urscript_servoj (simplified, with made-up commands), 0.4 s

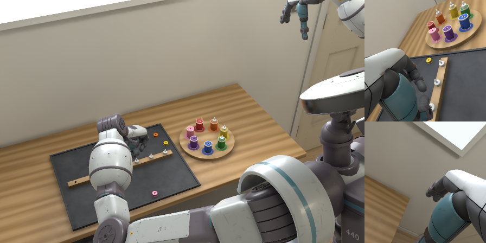R joints 103 63 -46 106 -112 99 -140, 695 -401 531, 0 0 -100, 99 -14 0, 119, tips 21 -14 152, 30 130 154, 6 130 155. L joints 63 41 -37 85 76 -70 -37, 785 247 84, 1 -1 -100, -53 85 -2, 0, tips 24 -43 133, 27 -72 135, 9 -54 92. Torso joints 494. Camera -356 694 1272, 66 -38 -64, -49 -87 1
right: servoj([1.7962, 1.1011, -0.8103, 1.8514, -1.9480, 1.7340, -2.4389])
right: rq_move(0)
right: set_thumb([0.021, -0.014, 0.152])
right: set_index([0.030, 0.130, 0.154])
right: set_middle([0.006, 0.130, 0.155])
left: servoj([1.1035, 0.7128, -0.6453, 1.4771, 1.3202, -1.2183, -0.6390])
left: rq_move(255)
left: set_thumb([0.024, -0.043, 0.133])
left: set_index([0.027, -0.072, 0.135])
left: set_middle([0.009, -0.054, 0.092])
set_torso([0.494])

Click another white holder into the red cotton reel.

right: servoj([1.7960, 1.1013, -0.8105, 1.8505, -1.9478, 1.7339, -2.4399])
left: servoj([1.1056, 0.7390, -0.6154, 1.3470, 1.3651, -1.2227, -0.7743])
left: set_index([0.027, -0.073, 0.135])
